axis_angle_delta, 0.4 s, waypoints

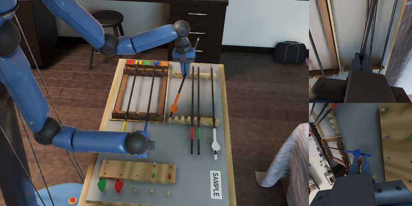R 507 -113 123, 8 72 -69, -3 -69 -72, 9. L 646 323 174, 15 -2 -99, 98 -16 15, 8. Base. Camera 626 -1285 1229, -6 79 -61, 100 9 1

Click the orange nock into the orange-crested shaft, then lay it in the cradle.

right position: 4.8 4.1 3.2; rotation: 0.99 -0.08 -0.08 26.5; gripper: 0.0
left position: 0.0 0.0 0.0; gripper: 0.0
base: 0.0 0.0 0.0
